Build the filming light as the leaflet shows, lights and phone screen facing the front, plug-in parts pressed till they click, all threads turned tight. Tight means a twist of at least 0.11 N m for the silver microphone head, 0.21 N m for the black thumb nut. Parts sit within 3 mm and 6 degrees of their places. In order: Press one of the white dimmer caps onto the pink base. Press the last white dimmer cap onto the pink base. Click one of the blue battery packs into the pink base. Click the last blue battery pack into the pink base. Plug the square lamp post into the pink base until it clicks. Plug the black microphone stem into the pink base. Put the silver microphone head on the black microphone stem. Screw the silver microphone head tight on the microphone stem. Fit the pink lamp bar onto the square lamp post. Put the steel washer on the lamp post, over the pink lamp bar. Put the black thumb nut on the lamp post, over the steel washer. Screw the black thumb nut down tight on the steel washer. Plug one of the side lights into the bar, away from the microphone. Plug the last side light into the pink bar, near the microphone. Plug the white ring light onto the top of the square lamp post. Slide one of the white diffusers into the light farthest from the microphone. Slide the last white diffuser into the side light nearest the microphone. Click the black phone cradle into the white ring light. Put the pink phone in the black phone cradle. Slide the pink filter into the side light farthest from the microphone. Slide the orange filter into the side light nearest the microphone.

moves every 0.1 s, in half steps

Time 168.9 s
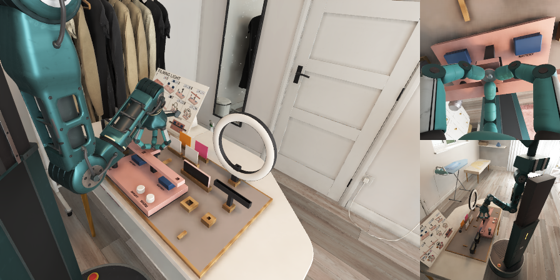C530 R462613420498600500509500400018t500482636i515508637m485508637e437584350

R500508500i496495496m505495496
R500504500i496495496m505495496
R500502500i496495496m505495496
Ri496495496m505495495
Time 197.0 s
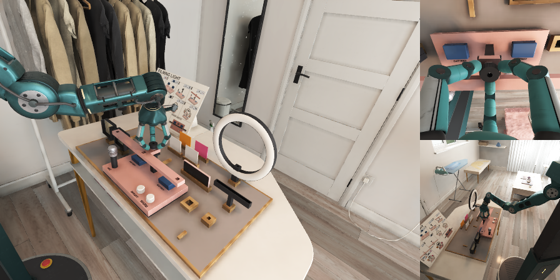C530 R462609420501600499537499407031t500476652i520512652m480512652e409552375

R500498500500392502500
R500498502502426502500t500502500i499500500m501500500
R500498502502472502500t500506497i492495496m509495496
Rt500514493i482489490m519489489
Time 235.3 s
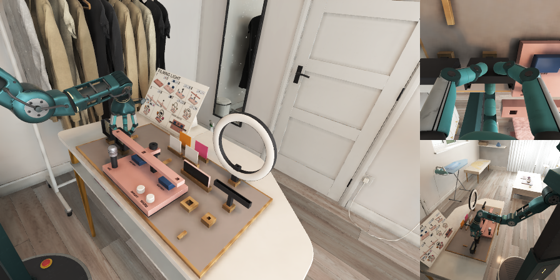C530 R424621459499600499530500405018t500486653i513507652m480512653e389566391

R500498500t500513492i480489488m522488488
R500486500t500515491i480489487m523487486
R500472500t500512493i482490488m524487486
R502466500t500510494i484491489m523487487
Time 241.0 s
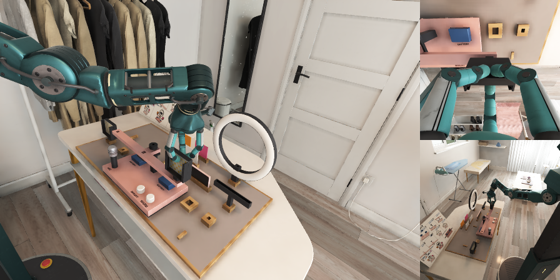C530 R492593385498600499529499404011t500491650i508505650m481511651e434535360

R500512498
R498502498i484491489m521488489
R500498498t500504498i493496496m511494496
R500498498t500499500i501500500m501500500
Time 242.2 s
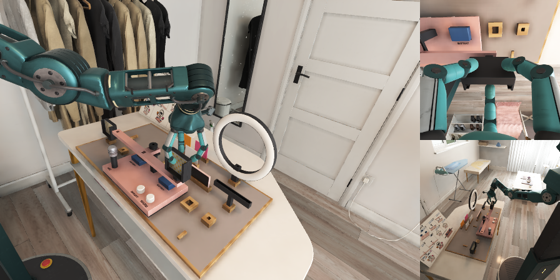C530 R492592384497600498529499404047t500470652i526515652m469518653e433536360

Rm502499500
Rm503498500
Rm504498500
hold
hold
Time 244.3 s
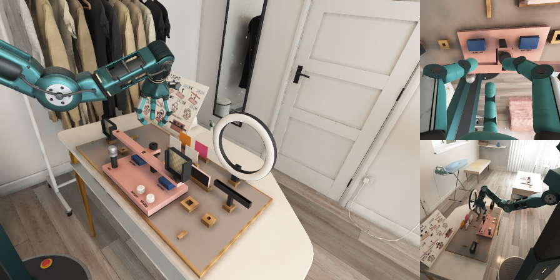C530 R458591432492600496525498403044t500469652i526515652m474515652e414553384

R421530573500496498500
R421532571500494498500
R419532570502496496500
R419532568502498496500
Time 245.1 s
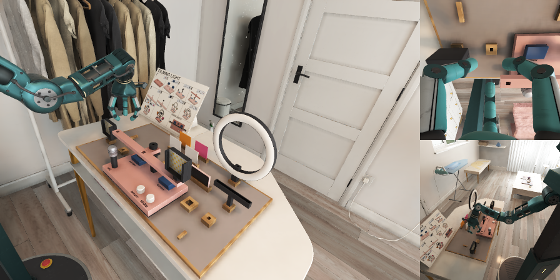C530 R422605463496600497529498404044t500469652i526515652m474515652e392561397

R422536563504498496500
R426536559504500496500
R441530548504500496500
R459520532
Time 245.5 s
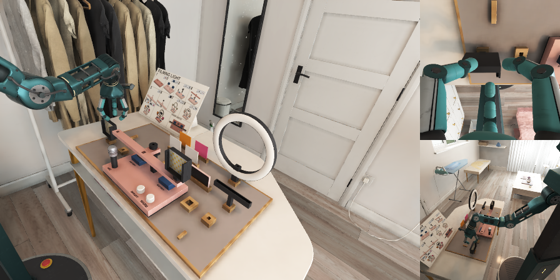C530 R407613476499600499530499405044t500469652i526515652m474515652e383562401

R478510516502500498500
R493504505
hold
hold
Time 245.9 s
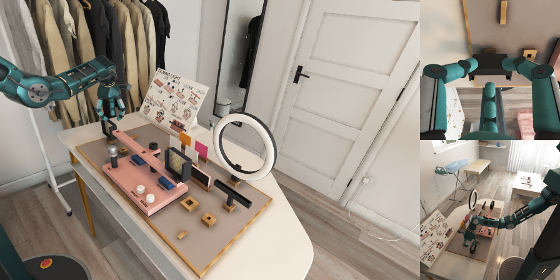C530 R404614478500600499530500405044t500469652i526515652m474515652e381562402

hold
R500506498
R500512498502500500500
R500522498
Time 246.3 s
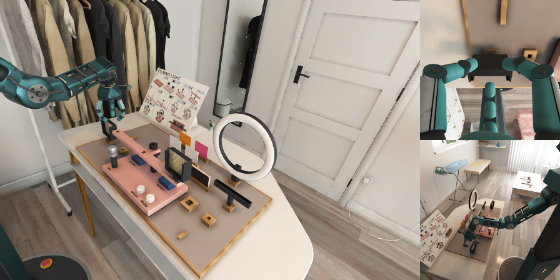C530 R404615478500600500530500405044t500469652i526515652m474515652e381562402

R500530498t500502500i498499500m502499500
R500528498t500505500i496498500m504498500
R500518498m504498500
R500508500t500505500i496498500m504497500
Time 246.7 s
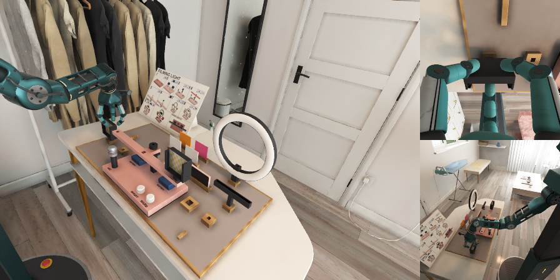C530 R404621478500600500530500405037t500474652i523513652m477513652e381562401

Rt500505500i496498500m504497500
R500500500t500505500i496498500m504497500
Rt500505500i496498500m504497500
Rt500505500i496498500m505497500
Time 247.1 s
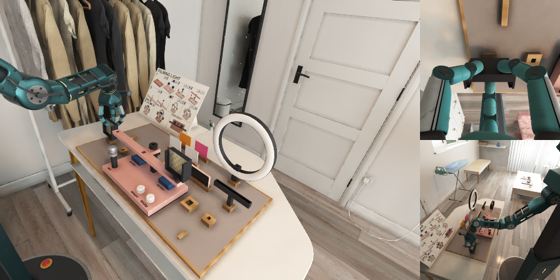C530 R404621478500600501530501405026t500480652i519511652m481511653e381562401

Rt500505500i496498500m505497500
Rt500499500i496498500m500500499
Ri496497500m500500499
Ri495497500
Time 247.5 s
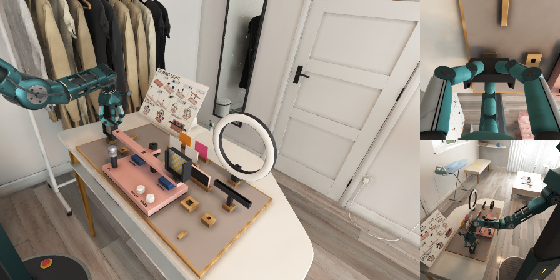C530 R404621478500600501530501405023t500480653i516509653m481511653e381562401

Ri495497500
Rt500505498i495497497m506496497
Rt500511495i487493492m515492493
Rt500516492i480489486m522487487
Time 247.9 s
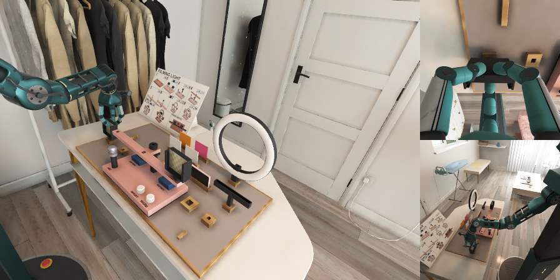C530 R404621478500600500530500405017t500485650i512507652m482510652e381563401

R500492500t500514493i480489487m522487487
R500480500
R502462498
R505444494
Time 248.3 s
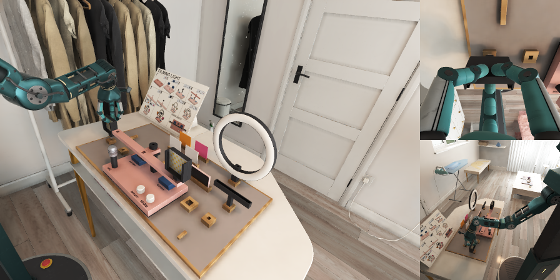C530 R404615478500600501530501405013t500488649i510506651m482511652e381563401

R512430481
R526422462500500502500
R535416447
R540414442
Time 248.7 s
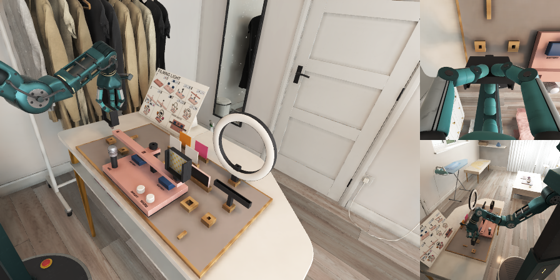C530 R410598469499600501530502405013t500489649i510506650m482511653e384564398

R542420438498502504500
R547428434495502506500i484491489
R551444433493500505500
R551472435494500503500
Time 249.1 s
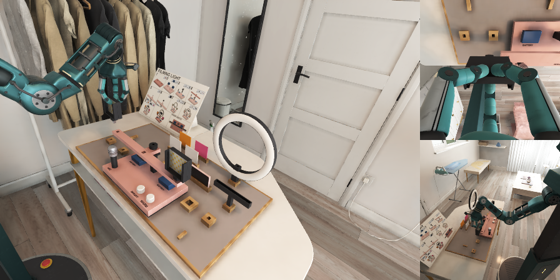C530 R420584455496600499529500404013t500489649i510506650m482511653e392562395

R544496444494500501500
R530512461
R518514478
R507508491
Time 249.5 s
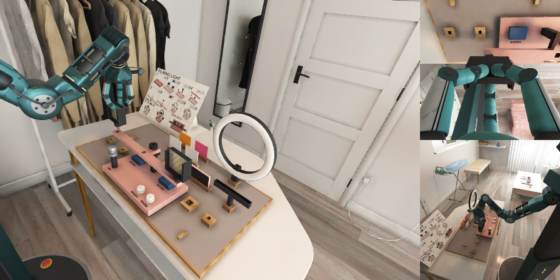C530 R426586447496600497529498404013t500489649i510506650m482511653e395563391

hold
hold
hold
R498502500
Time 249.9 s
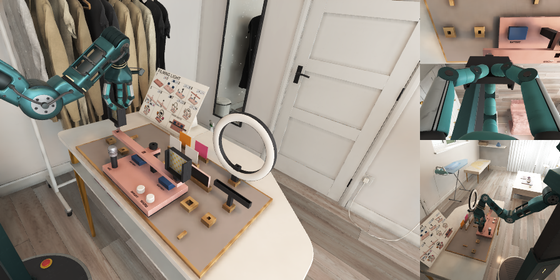C530 R426587447496600497529498404013t500489649i510506650m482511653e395563391

R496504498
R496506496
R498508496
R498510498
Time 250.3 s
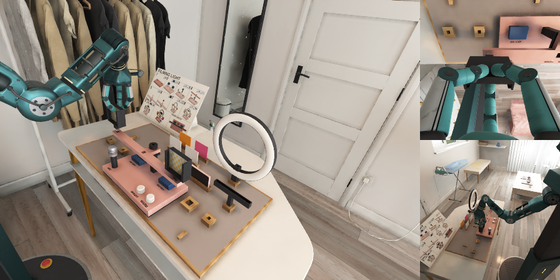C530 R425588447496600497529498404013t500489649i510506650m482511653e394564390

R498510500
R500510500
R500510500
R500512500
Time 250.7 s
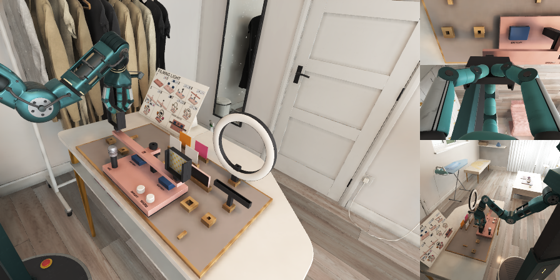C530 R425590447496600497529498404012t500489649i509505650m481511652e394565390

R500512500
R500498498
R500494500
hold
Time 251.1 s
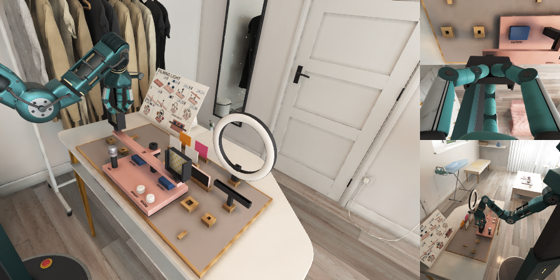C530 R425590447496600497529498404012t500489649i509505650m481511653e394565389

hold
hold
hold
R500502498
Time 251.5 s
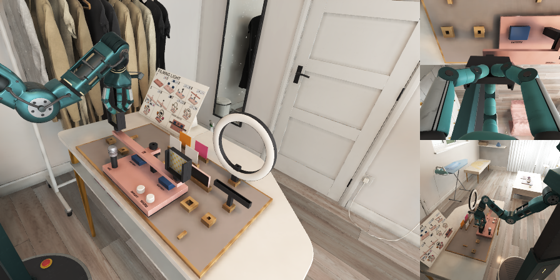C530 R425590447496600497529498404012t500489649i509505650m481511653e394565389

R500508498500498498500
R500514498
R500520498500500500500
R500524498
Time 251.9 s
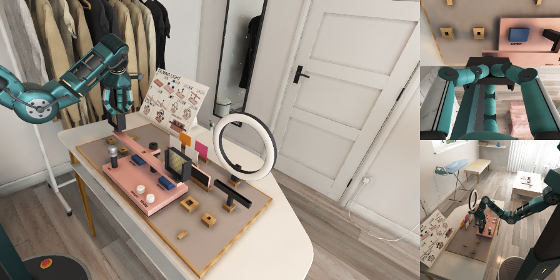C530 R425591447497600498530499405012t500489648i509505649m481511652e393565389

R500528498
R498526498
R498520496
R498504498
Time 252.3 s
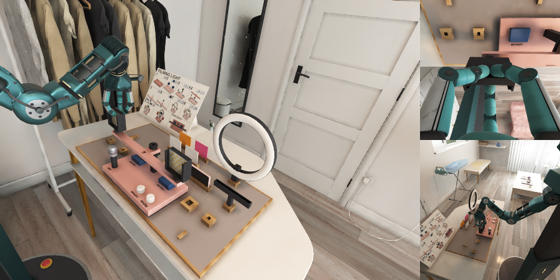C530 R425593447497600497530499405011t500490648i509505649m481511652e393566389

R498496498
R500494498t500501499i493496495m516491492
Rt500489503i506504501m503498498
Rt500481504i516509503m494503500
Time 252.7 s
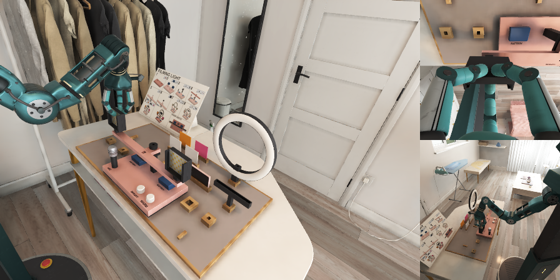C530 R425592446497600497530498405018t500484650i512507650m480511652e393566389

R498496500t500481504i518510503m492504500
Rt500489502i515508502m492505500
R500500500t500497500i506503500m496502500
Ri501500500
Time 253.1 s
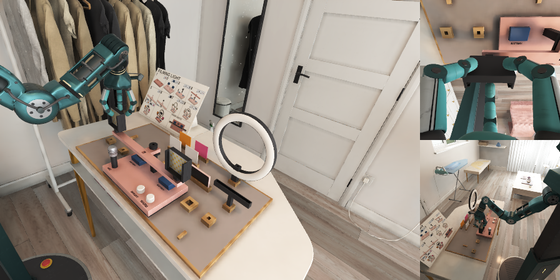C530 R425592446497600497530498405046t500469652i527516652m473516652e393566389

Rm501500500
hold
hold
R500488500
R500476500t500502500i498499500m502499500
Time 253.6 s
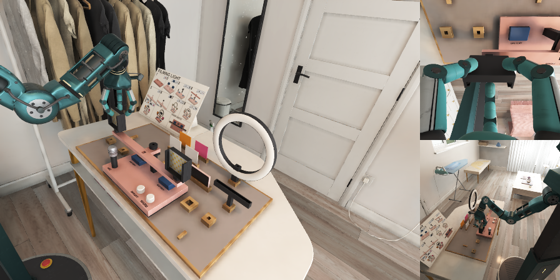C530 R425591446497600497530498405044t500470652i527515652m474515652e393565389

R502466498t500503499i496498499m504498499
R505462492502502500500t500510497i487493495m512493495
R510464475510510503500t500502500i497498499m502499499
R516468455515518508500t500506498i492495497m508495497
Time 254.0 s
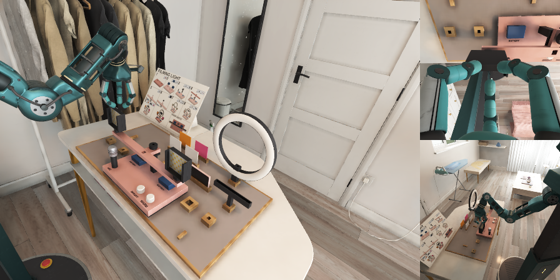C530 R426583444496600501527502404028t500476650i518511650m481511649e396564389

R520474438519522508500t500495502i506504503m494503503
R519478430521524508500
R512482423523524508500
R506484420523524506500
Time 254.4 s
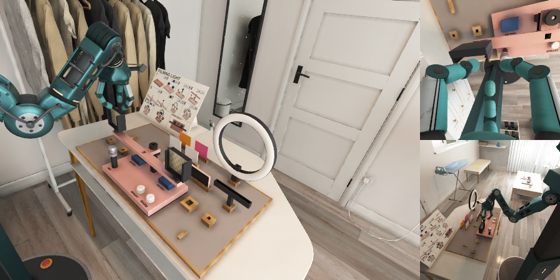C530 R430578430492598518509519402038t500472652i523514652m477514652e396570376

R498484419525522507500
R492484417527520507500
R486484418527518507500
R483488424525514507500
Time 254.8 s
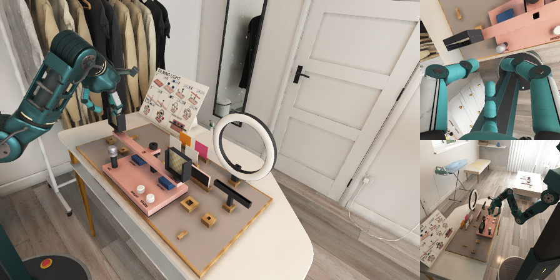C530 R429574412492591540492539408040t500472652i524514653m476514652e390577360

R489494445518506506500
R495498467512500503500
R499502486
R500502498
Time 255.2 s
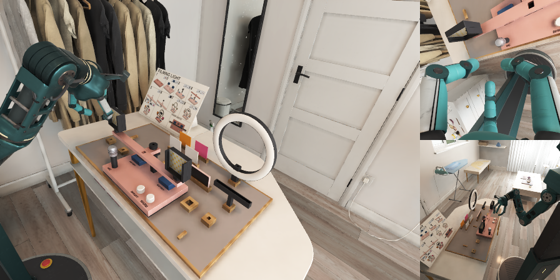C530 R427573404491586550489549413040t500472652i524514653m476514652e385579354

hold
hold
hold
B505500499
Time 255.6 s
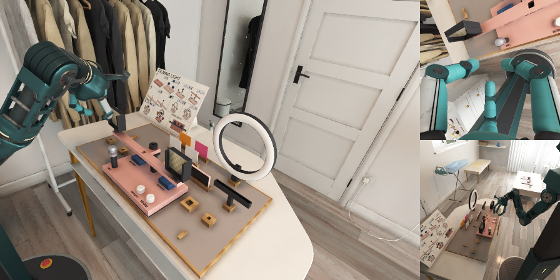C530 R427573404491587549489548413040t500472652i524514653m476514652e385579354

B514500498
B525500497
R508502497502500502500 B534500496
B543500494
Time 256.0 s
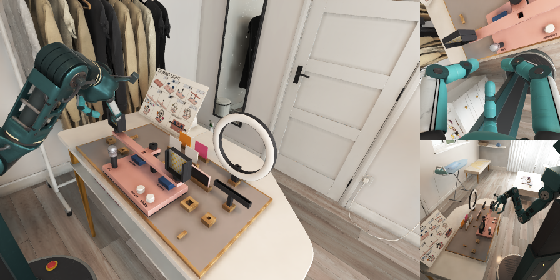C530 R436572401492587549488548413040t500472652i524514653m476514652e395579351

B550500493
B557500492
B562499491
B565499491
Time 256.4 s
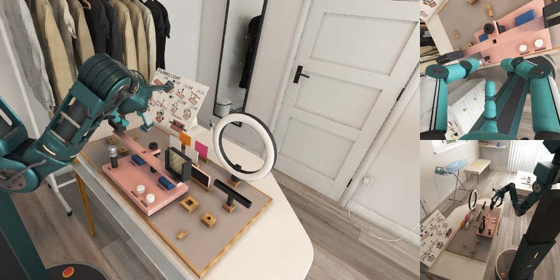C530 R461572391493586550486548414040t500472652i524514653m476514652e418579342

B566499493
B567500493
B567500492
B564499491
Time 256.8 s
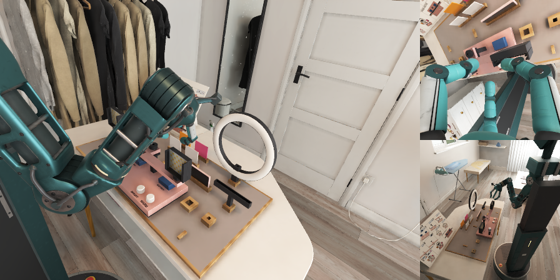C530 R490573380493586550484549414040t500472652i524514653m476514652e446579332

B559499491
B553500494
B546500495
B538500495
